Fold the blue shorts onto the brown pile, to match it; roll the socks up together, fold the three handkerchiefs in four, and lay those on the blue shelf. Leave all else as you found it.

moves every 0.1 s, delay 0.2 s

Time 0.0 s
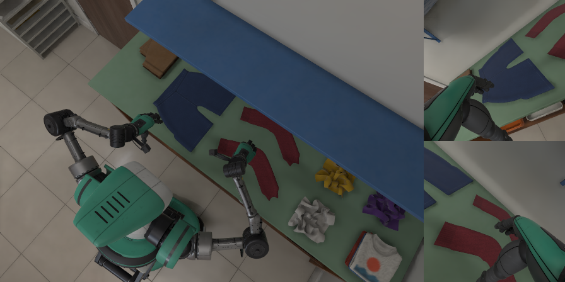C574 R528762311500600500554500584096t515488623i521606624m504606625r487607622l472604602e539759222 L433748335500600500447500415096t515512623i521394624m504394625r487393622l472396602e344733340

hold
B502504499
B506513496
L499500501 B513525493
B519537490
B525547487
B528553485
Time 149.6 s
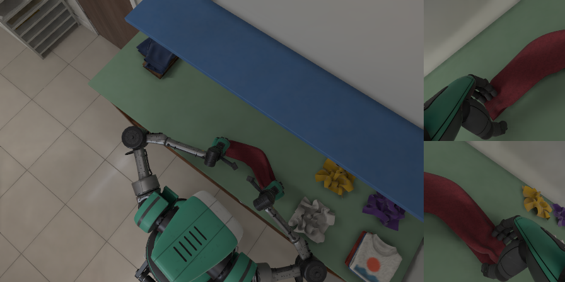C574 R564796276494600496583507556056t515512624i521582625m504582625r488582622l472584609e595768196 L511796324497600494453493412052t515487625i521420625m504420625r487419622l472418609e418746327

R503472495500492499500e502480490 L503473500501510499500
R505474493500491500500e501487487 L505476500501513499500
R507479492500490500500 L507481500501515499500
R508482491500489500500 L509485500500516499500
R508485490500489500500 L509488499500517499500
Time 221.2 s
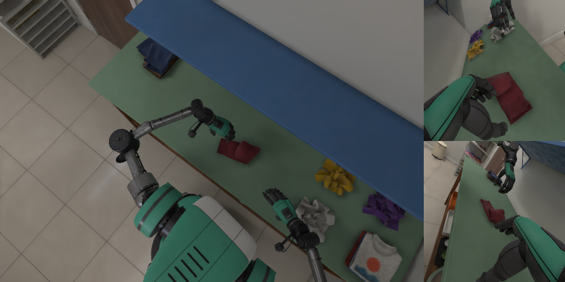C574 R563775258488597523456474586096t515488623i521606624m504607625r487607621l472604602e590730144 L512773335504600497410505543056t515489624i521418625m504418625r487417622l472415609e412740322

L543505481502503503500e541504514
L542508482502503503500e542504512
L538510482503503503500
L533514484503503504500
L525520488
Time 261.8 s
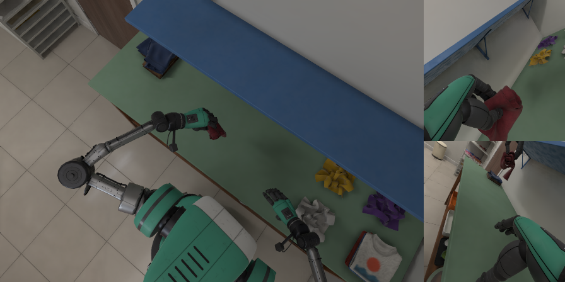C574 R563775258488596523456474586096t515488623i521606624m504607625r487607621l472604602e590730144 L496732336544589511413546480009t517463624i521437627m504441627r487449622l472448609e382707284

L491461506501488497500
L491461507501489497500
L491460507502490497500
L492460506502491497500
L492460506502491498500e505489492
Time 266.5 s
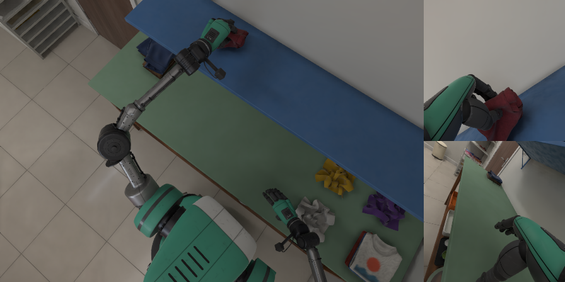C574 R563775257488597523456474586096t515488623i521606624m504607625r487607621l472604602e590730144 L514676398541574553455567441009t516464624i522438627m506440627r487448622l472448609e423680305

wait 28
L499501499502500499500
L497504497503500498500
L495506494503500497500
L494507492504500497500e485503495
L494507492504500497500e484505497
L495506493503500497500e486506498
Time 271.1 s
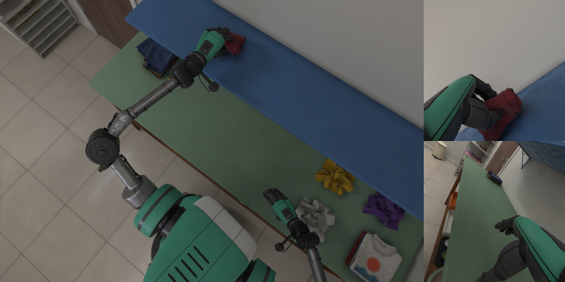C574 R563775257488597523456474586096t515488623i521606624m504607625r487607621l472604602e590730144 L511680394546567558458574448014t515465624i521437626m504436626r487440623l471440610e413682302

Lt500505500i500497500m500498500r501498499l501494499
Lt500499500i500501500m500501500
hold
Li500499500m500499500l500501500
Lt500493499i500502500m500501500r500505500l500505500
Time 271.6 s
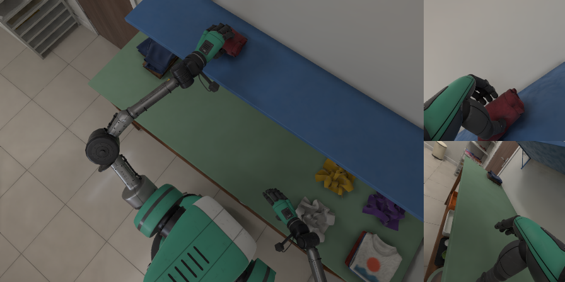C574 R563775257488597523456474586096t515488623i521606624m504607625r487607621l472604602e590730144 L511680394546567558458574448042t515482624i521425625m504425625r488425621l472424609e413682302

Lt500488498i500505499m500503499
Lt500488498
Lt500494499i500503500m500503500r500502500l500502500
Lt500499500r500502500l500502500
Lt500502501r500503500l500502500
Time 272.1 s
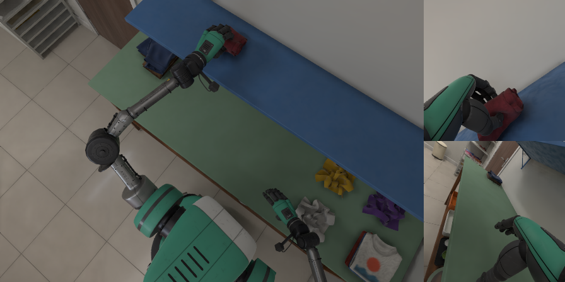C574 R563775257488597523456474586096t515488623i521606624m504607625r487607621l472604602e590730144 L511680394546567558458574448026t515470623i521430624m504428624r488430621l472429609e413682302

Lt500503501l500502500
L498499498499499500500t500503501i500499500r500501501l500501500
L496497496497499502500t500507501i500495501m500496501r499494501l500495501
L494494494493499505500t500513501i500490501m500491501r500487500l500488501
L493489492490500508500t500514500i500490500m500489500r500486500l500486500
L493486491488500509500
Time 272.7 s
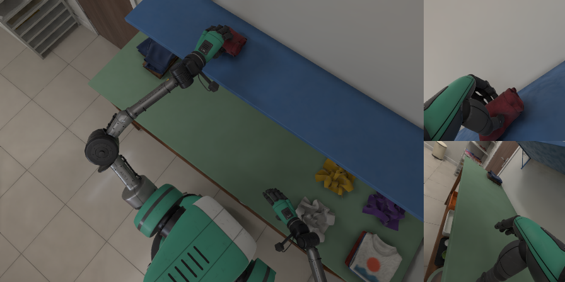C574 R563775258488597523456474586096t515488623i521606624m504607625r487607621l472604602e590730144 L509680393544569557458572445034t515476624i521427626m504427625r487430622l472428610e413682301

L494482492488500509500r500496500
L496478493489500508500
L497473494491500508500
L497473494493500506500
L496478493494500505500e519494503
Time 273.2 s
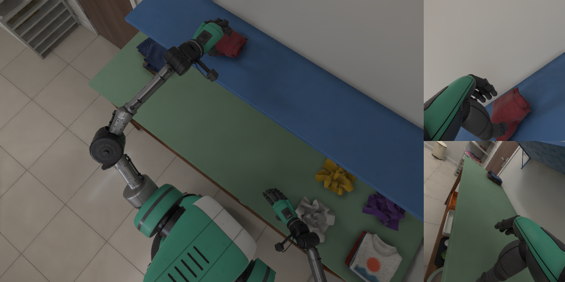C574 R563775257488597523456474586096t515488623i521606624m504607625r487607621l472604602e590730144 L506672388533585541448552433055t515488624i521419625m504418625r488418622l472416609e418680302

L493485492495500504500
L490489490496500503500
L489490486497499502500
L487491483498499502500
L485493480498500502500
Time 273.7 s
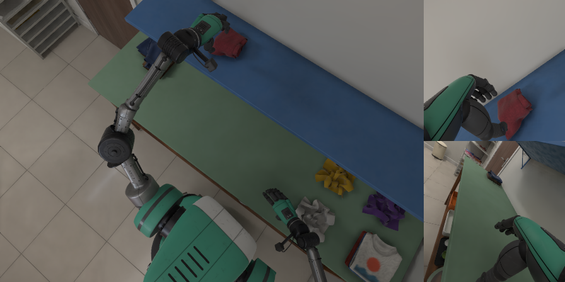C574 R563775258488597523456474586096t515488623i521606624m504607625r487607621l472604602e590730144 L502663383526591532444541428055t515488624i521419625m504418625r488418622l472416609e426676302

L483495479497500502500
L483496478497500502500
L484497479497500502500
L486497481498500502500
L489498486
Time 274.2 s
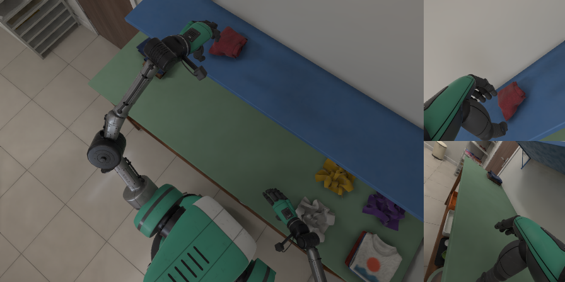C574 R563775257488597523456474586096t515488623i521606624m504607625r487607621l472604602e590730144 L494660373523593529443537427055t515488624i521419625m504418625r488418622l472416609e420676298

L493499491499500501500
L496500496
hold
hold
L496504490500501500500
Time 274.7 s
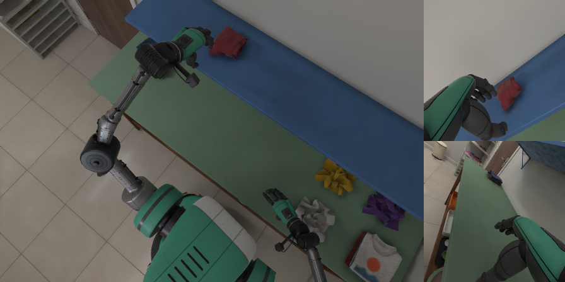C574 R563775257488597523456474586096t515488623i521606624m504607625r487607621l472604602e590730144 L490660368521594527442535426055t515488624i521419625m504418625r488418622l472416609e415676296

L491510480500503500500
L485518469500504500500
L483524463499505500500
L488530465499506501500
L494534472498507501500
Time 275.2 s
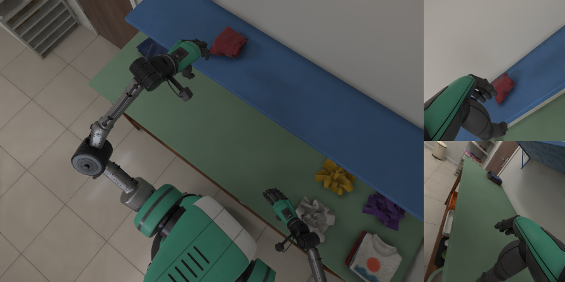C574 R563775257488596523456474586096t515488623i521606624m504607625r487607621l472604602e590730144 L486666359522594527440535428055t515488624i521419625m504418625r488418622l472416609e407680294

L500539478498508502500
L502542481498508502500
L504546483497508502500
L505548483497508502500
L506550484497508503500
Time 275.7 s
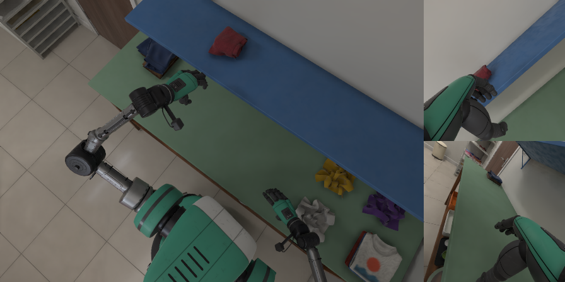C574 R563775257488596523456474586096t515488623i521606624m504607625r487607621l472604602e590730144 L484685346524595522430532436055t515488624i521419625m504418625r488418622l472416609e393697296

L508550485498509503500
L511550486498509502500
L513548486498508502500
L515546485498508502500
L517544485498509503500
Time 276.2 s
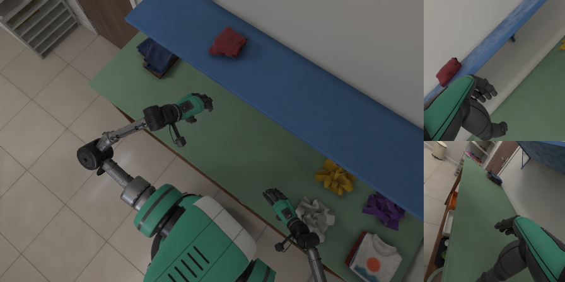C574 R563775257488597523456474586096t515488623i521606624m504607625r487607621l472604602e590730144 L489711338523596516420528446055t515488624i521419625m504418625r488418622l472416609e390718304

L520542484498509503500
L522541483498509503500
L524540481498510503500
L524539481499510503500
L523534482499508502500
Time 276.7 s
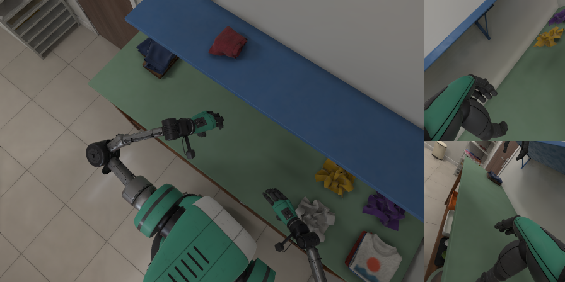C574 R563775257488597523456474586096t515488623i521606624m504607625r487607621l472604602e590730144 L499733330519598509412522458055t515488624i521419625m504418625r488418622l472416609e392730308

L522529483499507501500
L518522486498506501500
L513515490499504500500
L507507496
L502502499500501499500
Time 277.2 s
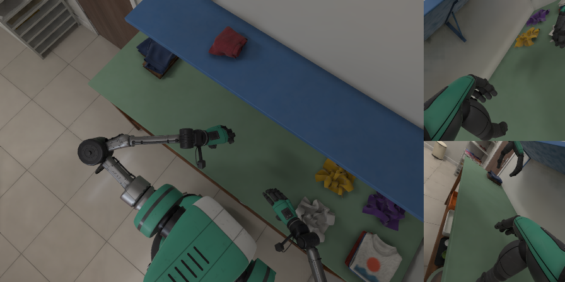C574 R563775257488597523456474586096t515488623i521606624m504607625r487607621l472604602e590730144 L509749321516599505406517470055t515488624i521419625m504418625r488418622l472416609e394713306

hold
hold
R505497502499503499500t500508501i500498501m500497500r500497500l500498501 L504501499500498501500t500496500i500503500m500503500r500503500l500502500
R511493504498507499500t500513501i500492501m500491500r500491500l500494503 L508504498499496502500t500493500i500505500m500508500r500508500l500508500
R518489506497510498500t500516501i500489501m500487500r500488500l500492504 L514508496499495503500i500505500m500510500r500505500l500504500
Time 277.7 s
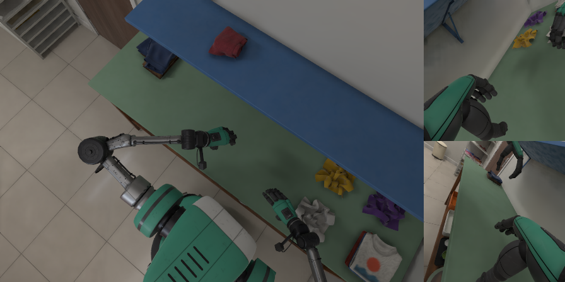C574 R563775258489597523457474586096t515490623i521605624m504606625r487606621l472604603e590730144 L511750320516599505406517471054t515488624i521419625m504418625r488418622l472417609e395709306

R523488507496513498500t500513500i500487500m499487500r500488500 L518510495499494503500t500496500i500505500m500505500r500505500l500504500
R526488508495515498500t500513500i500489500m499488500r500488500l501495502 L521511493499493503500t500497500i500505500m500503500r500504500l500504500
R527488507495515498500t500514500i500488500m500488500r500488500l501493503 L522510493498492503500t500497500
R527490505495514499500t500514500i500488500m500488500r500488500l500488503 L523510492498492503500t500501500i501500500m500501500
R528492504495514499500t500505500i500488500m500488500r500488500l500485502 L523510492498493502500t500493499i500504499m500503499e538479505
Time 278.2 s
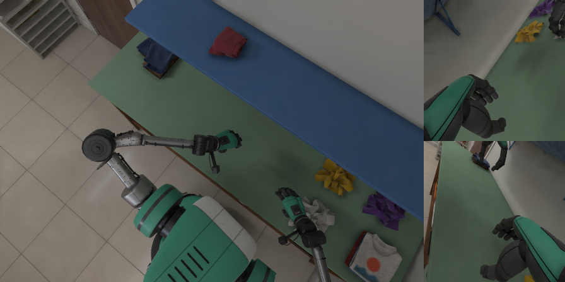C574 R574770261495598518475481595063t515510624i521588625m504589625r487589621l472595607e592730146 L519755318511599505409512461039t515481624i521427625m504427625r488426622l472424609e406692306

R528494503496514501500t500502500i500490500m500489500r500489500l500488500 L524509492497493501500t500499500i500501500m500501500e534491510
R529495503496514503500t500501500i500495500m500495500r500495500l500491499 L525509492496493500500t500495500i500502500m500501500e531500514
R530496501496514504500i500497500m500497500r500497500l500497500 L526509491495493500500t501488498i500506499m500503500e531506517
R531495500496514504500t500503500l500498500 L527509490495493499500t500501500i500499500m500499500e530510518
R531496499496514505500t500505499i500495499m500498500l500499500 L527508490495493499500e530512517
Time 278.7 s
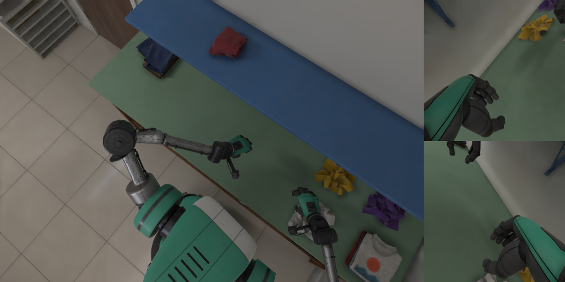C574 R590766262495599510502490599038t515520624i521573625m504573625r488573622l472575609e594730149 L532760313507600499415505448028t516474624i521431625m504430625r488428622l472426609e429684311

R531498498495514505500t500501500i500499500m500499500 L527508490495493499500i500496501e530514516
R529498497496513504500 L526507491495493499500e529514514
R526498497497511503500 L523506492495494499500e526514511
R520499497498509502500i500501500 L518504493497496500500e520511508
R514500497498506502500 L512503494498497500500e514508505
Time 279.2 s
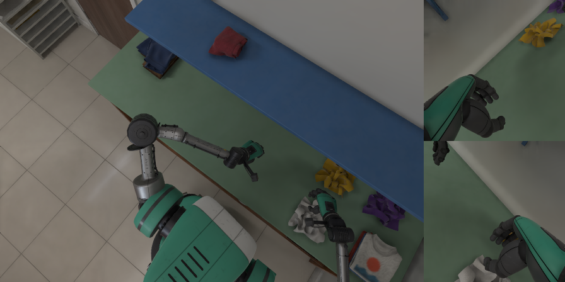C574 R604765260489599506524497597034t515522624i521571625m504572625r488572622l472574609e595730151 L545764308508599492421501438035t515478624i521428625m504428625r488428622l472426609e442689317

L507501497e507504503
R502499500499501500500
hold
hold
B500499500
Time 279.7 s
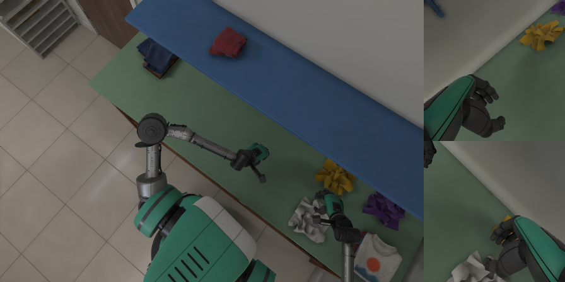C574 R609765260487599504531500595035t515522624i521571625m504572625r488572622l472574609e596730152 L550765306509599489424500435035t515478624i521428625m504428625r488428622l472426609e448692319

B499494500
B498483501
B496471501
B494461501
B493454501
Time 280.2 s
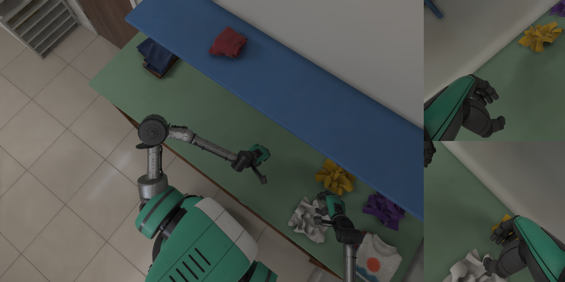C574 R612764256488599504531500595035t515522624i521572625m504572625r488572622l472574609e600730148 L553765303509599489424500435035t515478624i521428625m504428625r488428622l472426609e452692315

B493451502
B493452502
R499500500 B493456502
B495464502
B496475501
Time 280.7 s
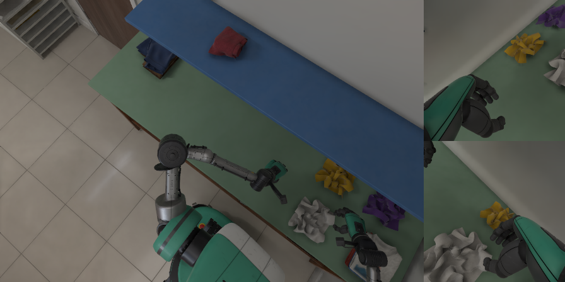C574 R630765238487599504531500595035t515522624i521572625m504572625r488572622l472574609e617730131 L570765285509599490424500435035t515478624i521428625m504428625r488428622l472426609e468692297

B498487500
hold
hold
hold
hold
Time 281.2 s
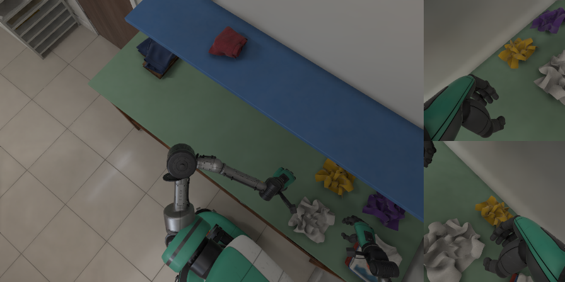C574 R634765234487599504530500595035t515522624i521572625m504572625r488572622l472574609e622730126 L574765280509599490424500435035t515478624i521428625m504428625r488428622l472426609e473692292

hold
hold
hold
hold
L499499501
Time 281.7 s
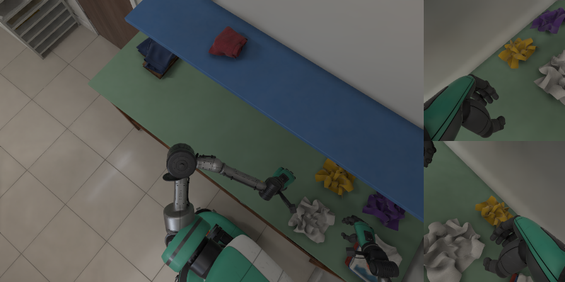C574 R634765234487599504530500595035t515522624i521572625m504572625r488572622l472574609e622730126 L574765280509599490424500435035t515478624i521428625m504428625r488428622l472426609e473692292

L497498504
L494497508501499499500
L490496514501498499500e488496497
L486495519501497498500e482495496
L482493523502497498500e476496496
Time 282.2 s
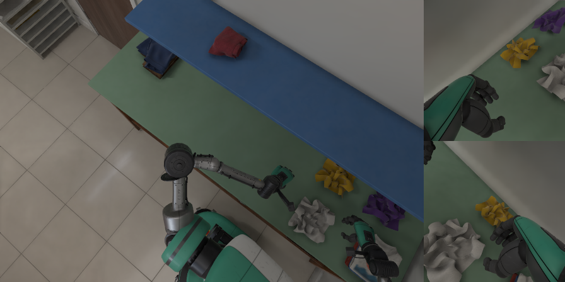C574 R634765234487599504530500595035t515522624i521572625m504572625r488572622l472574609e622730126 L572764283510599491425501434035t515478624i521428625m504428625r488428622l472426609e469692292

L478492525502497497500e471498495
L475491527501496496500e467499493
L472491527500496495500e463502492
L470490526500496494500e459505490
L469490522499497493500e457509489
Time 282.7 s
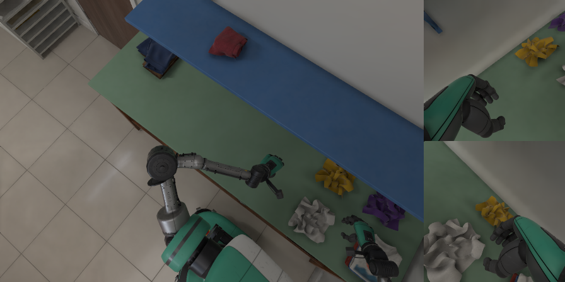C574 R634765234487599504530500595035t515522624i521572625m504572625r488572622l472574609e622730126 L561760297517598493429507429035t515478624i521428625m504428625r488428622l472426609e453691289

L470491518498498491500e456515488
L472492513497498489500e456521487
L474494508496498488500e457528487
L479494505495499487500e461534488
L484494502494499486500e466538489
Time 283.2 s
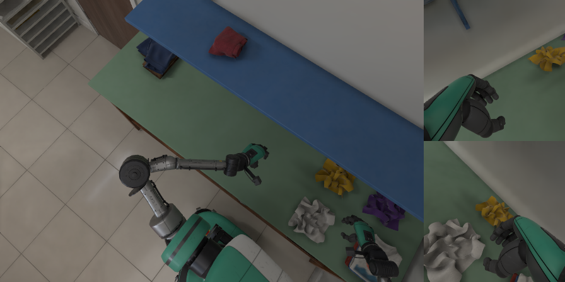C574 R634765234487599504530500595035t515522624i521572625m504572625r488572622l472574609e622730126 L547756305534593490435516426035t515478624i521428625m504428625r488428622l472426609e430701283

L489496501492497485500e471543491
L494498501491496486500e480547495
L498501502489495487500e489549497
L503504502488495489500e496549501
L510506499487495491500e505549505
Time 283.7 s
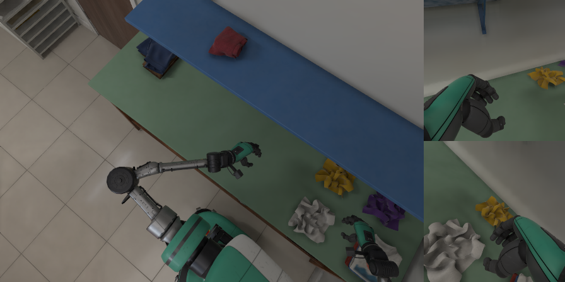C574 R634765234487599504530500595035t515522624i521572625m504572625r488572622l472574609e622730126 L542754306555581481442521421035t515478624i521428625m504428625r488428622l472426609e418719280

L518509495486497493500e513549510
L527506487487500494500e522543514
L533508479487503496500e530538517
L539505471489506497500e537532520
L543503463491508499500e543525522
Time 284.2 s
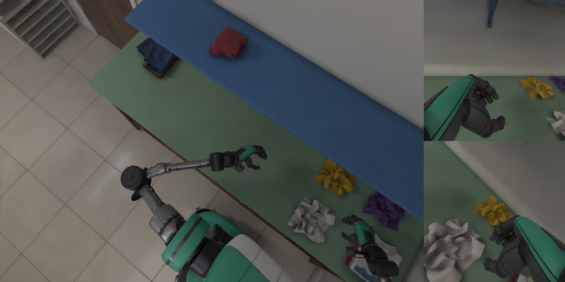C574 R634765234487599504530500595035t515522624i521572625m504572625r488572622l472574609e622730126 L551757302566566465448508415035t515478624i521428625m504428625r488428622l472426609e422743283

L544502456494510501500e548518522
L543500450497511503500e551509521
L540501447500512505500e553501520
L536502445502512506500e553493518
L531505445505512507500e552487515
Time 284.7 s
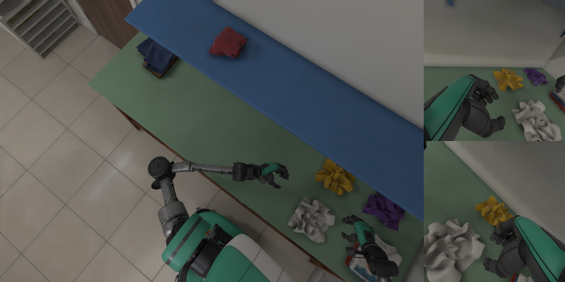C574 R634765234487599504530500595035t515522624i521572625m504572625r488572622l472574609e622730126 L573759279558562447434497425035t515478624i521428625m504428625r488428622l472426609e445755294

L525507448508512508500e550481512
L519510452510511509500e548477509
L514513457512509509500e545474506
L510515463514508508500e541472502
L507516470515507508500e538471499
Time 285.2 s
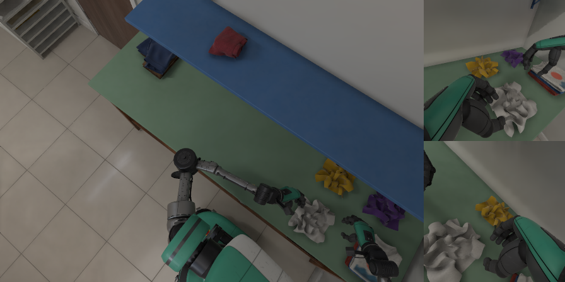C574 R634765234487599504530500595035t515522624i521572625m504572625r488572622l472574609e622730126 L586764250534578447420495441035t515478624i521428625m504428625r488428622l472426609e476745301

L504517476514506508500e533471497
L502517483514504507500e529472496
L501515489514503506500e526474494
L500514493513503505500e521477494
L499512496512502504500e518479493
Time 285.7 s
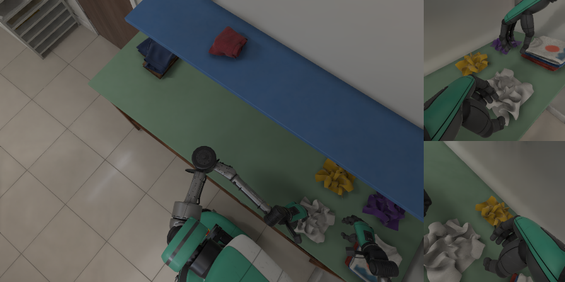C574 R634765234487599504530500595035t515522624i521572625m504572625r488572622l472574609e622730126 L588772240521591465415499447035t515478624i521428625m504428625r488428622l472426609e490734300

L499510498510501503500e514483494
L499507499508501502500e510486495
L499505500506501502500e507490496
L499503501e504494497
hold
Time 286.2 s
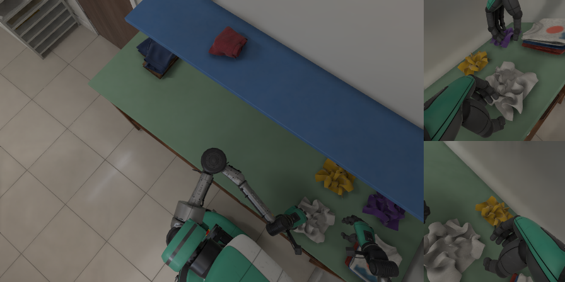C574 R634765234487599504530500595035t515522624i521572625m504572625r488572622l472574609e622730126 L588778239514597482414503450035t515478624i521428625m504428625r488428622l472426609e499724297

L500500500
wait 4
L500500499
hold
hold
hold
R495502494500497499500 L500500499502500501500r500502500l500502500
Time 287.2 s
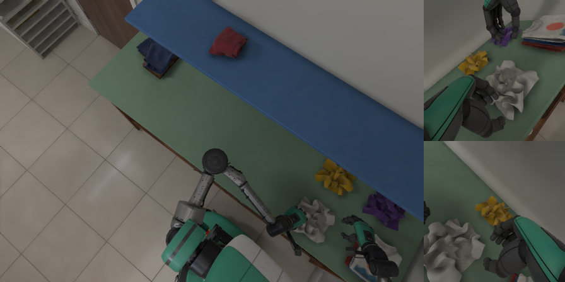C574 R634765234487599504530500595035t515522624i521572625m504572625r488572622l472574609e622730126 L588779239514598483413503450035t515478624i521428625m504428625r488428622l472426609e500722296

R490506487501494498500 L501500498503500501500t500494500i500503500m500501500
R486511480502490497500 L502502497505500502500t500499500i500502500m500502500
R483515476502487497500 L503504496506499502500t500495500i500503500
R483518476502485496500 L503507495507499502500t500501500i500499500
R484521479503485496500 L503509496507500502500i500499500
